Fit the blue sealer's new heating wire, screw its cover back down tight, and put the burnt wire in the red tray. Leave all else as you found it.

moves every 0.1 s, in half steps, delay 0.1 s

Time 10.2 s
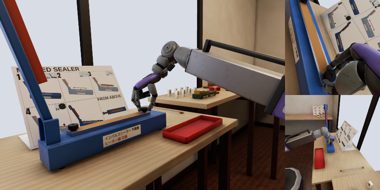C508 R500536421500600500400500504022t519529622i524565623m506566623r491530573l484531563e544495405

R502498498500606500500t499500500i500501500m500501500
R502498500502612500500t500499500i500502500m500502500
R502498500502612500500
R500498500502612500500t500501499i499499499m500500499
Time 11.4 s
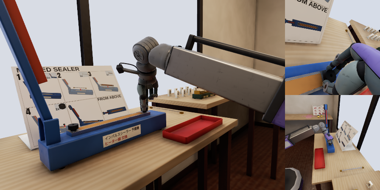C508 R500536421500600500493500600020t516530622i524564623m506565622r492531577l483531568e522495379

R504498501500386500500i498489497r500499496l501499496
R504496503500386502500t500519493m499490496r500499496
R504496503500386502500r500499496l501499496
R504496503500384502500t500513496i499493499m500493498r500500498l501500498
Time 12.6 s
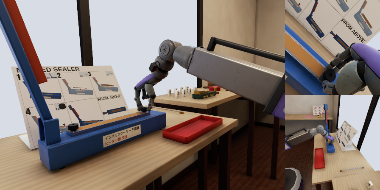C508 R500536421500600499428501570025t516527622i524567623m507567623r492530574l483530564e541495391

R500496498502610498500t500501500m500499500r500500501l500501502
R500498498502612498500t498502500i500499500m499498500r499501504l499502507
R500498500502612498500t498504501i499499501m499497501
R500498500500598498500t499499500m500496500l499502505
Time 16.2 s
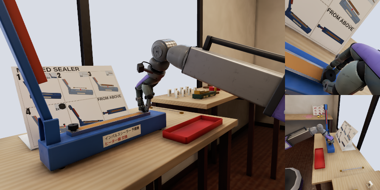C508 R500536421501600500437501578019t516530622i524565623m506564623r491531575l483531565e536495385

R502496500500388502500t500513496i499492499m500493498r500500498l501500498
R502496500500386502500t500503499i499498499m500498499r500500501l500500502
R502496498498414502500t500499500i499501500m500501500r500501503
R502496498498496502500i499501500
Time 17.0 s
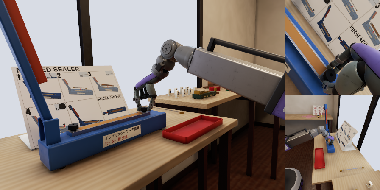C508 R500536421501600499416501554024t516527622i524567623m506567623r491531575l483531565e543495395

R500496500502612500500t500500499i500500499m500500499
R500498500502614498500t500501500i500499499l500501502
R502498500502614498500t498502500i500495499m500498500r500500503l499502506
R500498500502612498500t499504501i500496500m500497501
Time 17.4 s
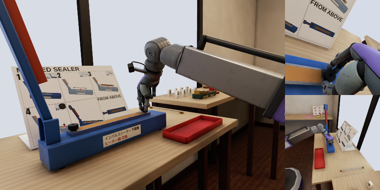C508 R500536421500600499479501598026t516527622i524567623m506567622r491531576l483531566e531495381

R500496500502588498500m500497501r500500502
R500496500502508498500t500501500i499500500m500501500
R504498501500432498500t501509497i499496499m500497498r500500497l500500499
R504498499500396500500t502515494i499493498m500494497r500499496l501499496
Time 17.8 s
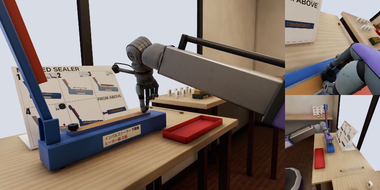C508 R500536421500600500511500599023t515528623i524566623m506566623r491531579l482532570e518494380

R502496500500388502500t501517494i499491498m500492497
R502496500500388502500t501517494i499491498m500492497r500499496l502499496
R502496500500388502500t501518493i498490497m500491496r500499496l502500496
R502496500500388502500r500499496l501500496
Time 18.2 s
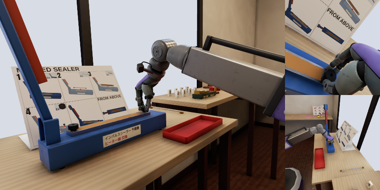C508 R500536421501600500437501578020t516530622i524564623m506565622r491530575l483531565e536495384

R502496500500388502500t500513496i499493499m500493498r500499498l501500499
R502496500498388502500t500503499i500498500m500499500r500500501l500500502
R502494500498414502500t500499500i501500500m500501500r500501502l499500502
R502496500498494502500i500501500r500501502l499500502
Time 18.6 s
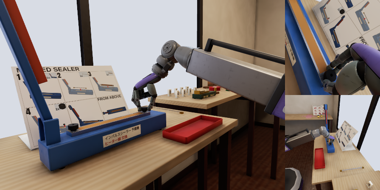C508 R500536421501600501401501511021t517530622i524565623m506566622r492530573l484531564e543495401

R502496500500568502500t499499500i500501500m500501500
R502496498500604500500i500502500m500502500
R502498500500612500500t500498500i500502500m500502500
R500498500502614500500i500502500
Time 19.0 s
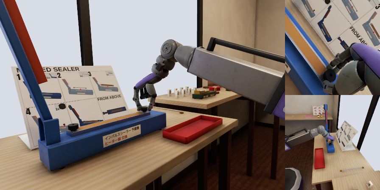C508 R500536421501600499416501554025t516528622i524567623m506568622r492530575l483531565e543495395

R500498500502612500500t501501500i500499500m500499500
R500498500502612498500t500501500i499500500r500500501l500500502
R500498500502612498500t499502500i499496500m500499501r500501503l500501506
R500496500502612498500i499496500m500497501
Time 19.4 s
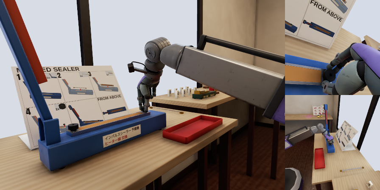C508 R500536421500600499479501598025t516527622i524567623m506567622r492530575l483531566e531495381

R500496500502600498500t499500500i500496500m500496501
R500496500502560498500t500506498i500496499m500498499l500501501
R502498500500522498500t501514496i499492498m500495497r500499496l500500498
Rt503520493i498490497m499493496l501499496
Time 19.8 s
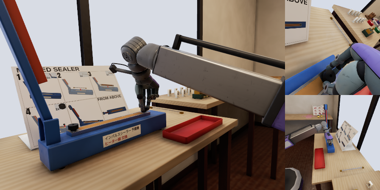C508 R500536421500600500535500594022t515528622i524565623m506565623r492532578l482532570e514494380

Rt502514496i498492498m500495498r500499496
R502496500500486500500t502514495i499492498r500499496l502499496
R504496501500446500500t502514496r500499496l502500496
R504496501500410502500i499491498r500499496l501500496
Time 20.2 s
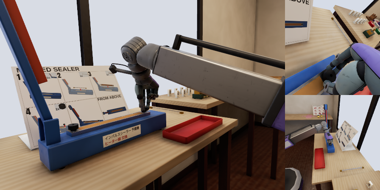C508 R500536421501600500527500596020t514530621i524564623m506565622r492530574l483531565e514494380

R504496501500392502500m500495498r500499496l501499496
R502496500500388502500t502517494i498490498m499494498r500499496l500499496
R502498500500386502500t502519493i498489497m499493497r500499496l500500497
R502498500500386502500t502520492i498488497m500492497r500499496
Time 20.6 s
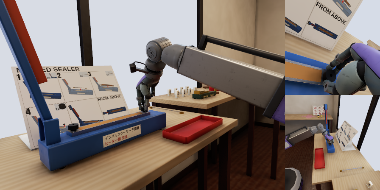C508 R500536421501600500454501589020t515530622i524564623m506564622r492529570l484530560e532495382

R504496501500386502500r500499496l500501499
R502496500500386502500t501513496i498492499m500495499r500500498
R502496500500388502500t500503500i499498500m500499500r500500501l500500501
R502496500497414504500t500499500i499500500m499500500
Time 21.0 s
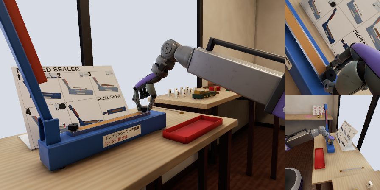C508 R500536421501600501404501527020t516530622i524565623m506564622r492528567l483531558e543495397

R502498500498494502500t500499500i500501500m500501500
R502498500498570500500
R502498498500606500500t500500499i500501500m500502500
R502498498500612500500t500498499i500502499m500503499
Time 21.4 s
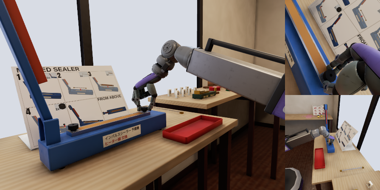C508 R500536421501600500406501535023t515528622i524566623m506566622r492528568l483530559e543495400

R500496498502612500500m500502499
R500496500502612500500t501500500i500500499m500499499
R500496500502614500500t500501500i500499500m500498500
R502498500502614498500t500501501m501501501r499503510l499502512
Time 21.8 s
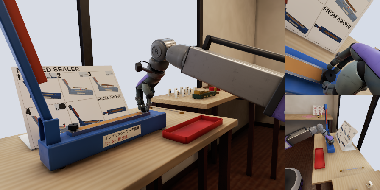C508 R500536421500600499460501591026t515527621i524567622m505567622r492528568l483530559e535495384

R502498500502614498500t500503501i500498501m501498502
R500498500502588498500t500504501i500496500
R500498500500508498500t500505500m500496500
R502498500500432498500t501506498i499497499m500499499r500500499l500500501
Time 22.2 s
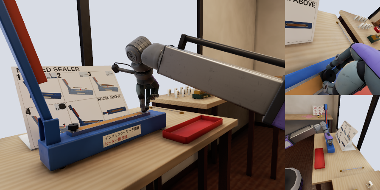C508 R500536421500600500524500597023t514528622i524565623m506566623r491531579l482532570e517494380

R504498499500394500500t502514495i498494498m500495497r500499496l501500497
R502498500500388500500t502521492i498489497m500492496l501499496
R502496500500388502500r500499496l502499496
R502496500500386502500t501519493i499487498m499491497r500499496l502499496
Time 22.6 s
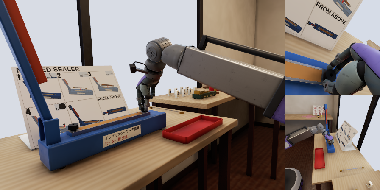C508 R500536421501600500453501588020t516530622i524565623m506565622r491531576l482531567e532495382

R502496500500388502500r500499496l502500496
R502496500498388502500t500513496i499492498m500494498r500499498l501500498
R502496500498388502500t500503499i499499499m501499499r500500501l499500502
R502496500500412502500t501500500i499502500m501501500r500501502
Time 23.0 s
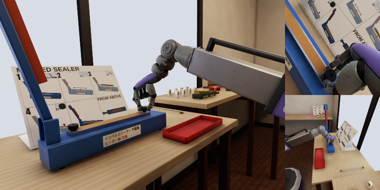C508 R500536421501600500404501528019t516530622i525564623m506564622r492530573l484531563e543495397

R502496500500492502500t501500500i499502500r500501502
R502498500498570502500t500500499i500502500m500501500
R502498498498606500500t499500500m500502500
R500498498500614500500t500499500i500502500m500503500
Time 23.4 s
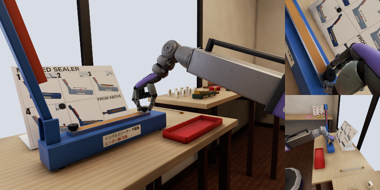C508 R500536421500600500406500534024t516528622i524567623m506566622r492531575l483531566e544495400

R500496498502614500500t500499500
R500496500502614500500t500501500i500499500m500499500
R500498500502614498500t500500499i500499500m500499500r500500501l500501502
R500498500502614498500t499503500i500495500r500501503l500502505
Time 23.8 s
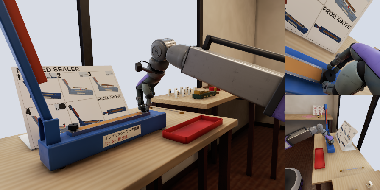C508 R500536421500600499460501591026t515527622i524568623m506568622r492531575l483531566e535495384

R500498500502614498500t500501500m500496501
R502498500500588498500t500504499m500499500r500500501
R502496500500508498500t501511496i499493498m500496498r500499497l500500499
R502496500500430500500t503519493i498490497m500493496r500499496l501499496
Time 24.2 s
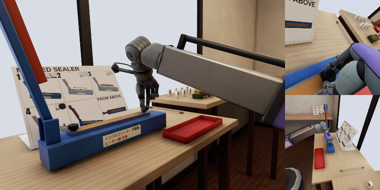C508 R500536421500600500524500597022t514528622i524565623m506565623r492531578l482532570e517494380

R504496501500394500500t503518494r500499496
R502496500500390500500t502519493i498489497r500499496l501499496
R502496500500386502500r500499496l501499496
R502496500500386502500r500499496
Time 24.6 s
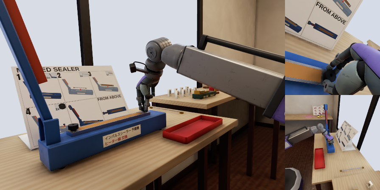C508 R500536421501600500453501588020t516530621i524565623m506564622r492530574l483531565e532495382

R502496500500388502500r500499496l501500496
R502496500500388502500t501512496i499492498m500496498r500500498l501500498
R502496500497388504500t500503500i500498500m500499500r500500501l500500501
R502496500497414504500t500499500i500501500m500501500
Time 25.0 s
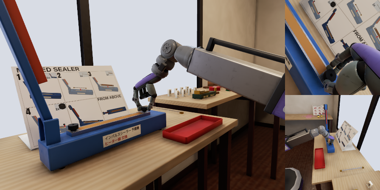C508 R500536421501600501404501527020t515530621i524565623m506565622r492529570l484531561e543495397

R502496500498494502500
R502496500500570500500t500499500i500501500m500501500
R502496498500606500500i500501500m500501500l500500501
R500498498500614500500t501499500m500501500
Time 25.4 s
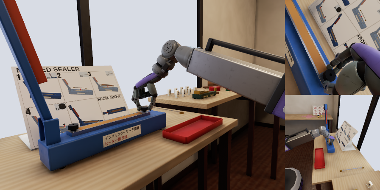C508 R500536421500600500406500534024t515528622i524567623m506566622r492529572l483531563e544494400

R500498498502614500500
R500498500502612500500t500501500i500499500m500498500
R500498500502614500500r500501501
R500498500502616498500i499497500m500500501r499502505l499502508
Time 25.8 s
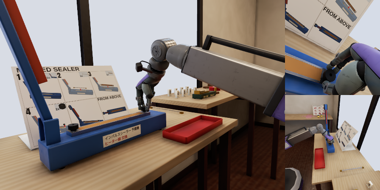C508 R500536421500600499460501591025t515527622i524567623m506566622r492529573l483530563e535495384

R500496500502614498500t500499500i499496500m500497501
R500496500502600498500t500506499m500499500l499502506
R500496500500560498500t501514496i499493498m500495498r500499497l501500499
Rt503522492i499491497m499492496l502499496
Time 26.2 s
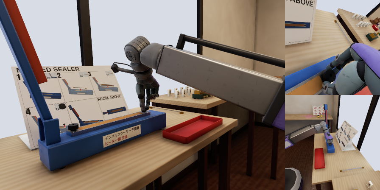C508 R500536421500600500531500595022t514528622i524565623m506565623r491531578l482532570e517494380

hold
Rt504521493i498490498m499491497r500499496l502499496
R502496500500488500500r500499496l501499496
R502496500500448500500r500499496
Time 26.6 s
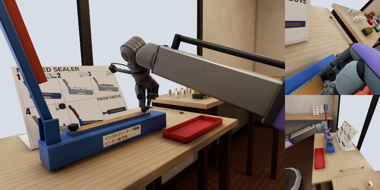C508 R500536421500600500534500594019t514530621i524564623m506564622r491530574l483531565e513494380

R502498500500410500500t504516495i499491498m500494498r500499496l501499496
R504498501500394502500t503515495r500499496l501500497
R502498500500390502500t502517494r500499496
R502498500500390502500t502519493i499489497m500493497r500499496l500501498
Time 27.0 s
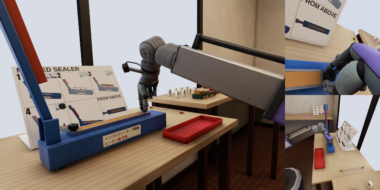C508 R500536421501600499473501596020t516530622i524565623m506564622r492529570l484530560e527494380

R502498500500390502500t502520492i498488497m500492497r500500496
R502498500500390502500r500500496l500501499
R502498500500390502500t501513495i499492498m500495498r500500498
R500498500500390502500t500503500i500498500m500499500r500500501l500500501
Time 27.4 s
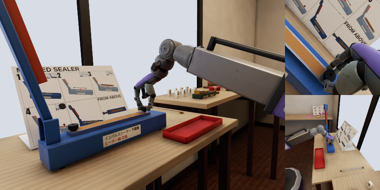C508 R500536421501600500412501548019t516530622i523565623m506563622r492528566l483531557e541495392

R500498500498416502500t500499500i501500500m500501500r500500502
R502498498498494502500i500501500
R502498498498570500500t500500499i500501500m500502500
R503498496500604500500i500502500m500502500
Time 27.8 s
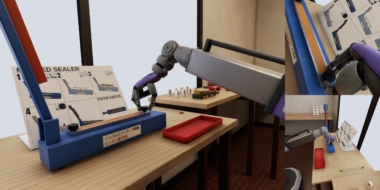C508 R500536421500600500402500519023t515527622i524566623m506565622r492528568l483531558e544494404

R500498498500612500500t500498500i500503500m500503500
R502498498500612498500t500498500m500503500
R502498498502614498500t500499500i500501500m500500499
R500498498502612498500t500501500m500499500r500501503l500500502
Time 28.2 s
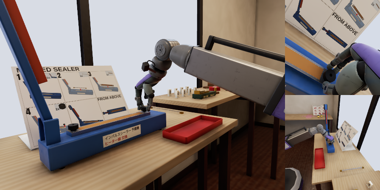C508 R500536421500600499444501583028t515526622i524569623m506568622r492528568l483531558e538495387

R500498500502610498500t500502501i500496500m501499501r500503510l499502512
R502496500502612498500t500504501i500494500m501497501l499502512
R502496500502586498500t500504500m501496500
R502496500502508498500m500499500r499501501
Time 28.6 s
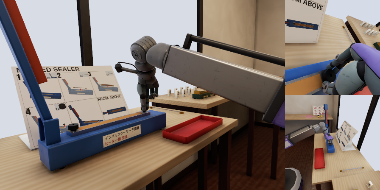C508 R500536421499600499517501598023t515527623i524565623m506566623r492531577l482532569e521494380

R502498500500434498500t502512496i499494499m499496498r500500497l501500499
R504496499500398500500t504520493i498490498m499493497r500499496l501499496
R502496498502390500500t502522491i498489497m500492496r500499496l502499496
R504496501502388502500t502522492i498487497m500491497r500499496l502499496
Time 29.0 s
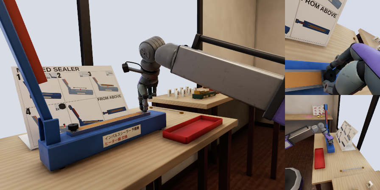C508 R500536421501600499473501596020t515529622i524564623m506564622r492531576l482532568e527494380

R504496501500388502500i498486497r500499496l501499496
R502496500500390502500r500499496l501499496
R502496500500390502500t501514495i499491498m500494498r500500498l501500498
R502496500498390502500t501504499i500499500m500499499r500500501l500500502
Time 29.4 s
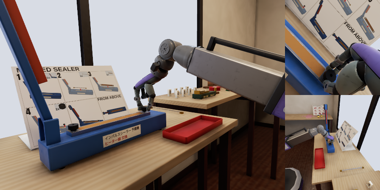C508 R500536421501600501413500549019t515529622i524564623m506563622r492530572l483530563e541495391

R502496500498414502500t501500500i500501500m500501500r500501503
R504496501498494502500i500502500m500501500
R502498498498568500500t499500499m500502500l500501501
R503498496500604500500t499500499i500502500
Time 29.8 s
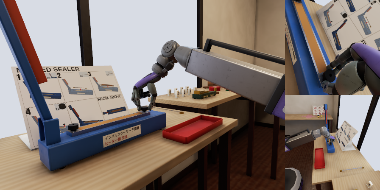C508 R500535421500600500402500519023t516528622i524566623m506565622r492531575l483530565e544494404

R500498498500612500500t500497500i500504500m500504500
R502498498502612498500i500503500
R502498500502610498500t500499500i500500499m500501499
R500496500502612498500t500501500i500500499m500499500r500500501l500500502
